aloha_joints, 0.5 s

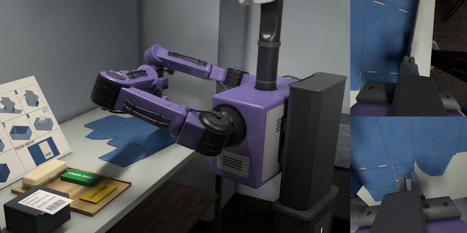R joints 87 19 112 60 -55 -133 -9, 628 -141 926, 1 0 -100, 99 11 1, 16. L joints 115 33 71 104 -32 -75 -3, 438 6 919, -14 -39 -91, -98 -5 18, 3. Torso joints 641. Base. Camera -559 1136 1475, 61 -72 -33, -76 -65 1
[1.999, 0.569, 1.239, 1.817, -0.553, -1.305, -0.059, 0.03, 1.510, 0.340, 1.948, 1.041, -0.952, -2.327, -0.165, 0.17, 0.641, 0.000, 0.000, 0.000]

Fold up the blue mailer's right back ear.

[1.815, 0.375, 1.236, 1.367, -0.054, -1.706, -0.102, 0.00, 1.445, 0.656, 1.949, 1.351, -0.875, -2.330, -0.094, 0.17, 0.641, 0.000, 0.000, 0.000]
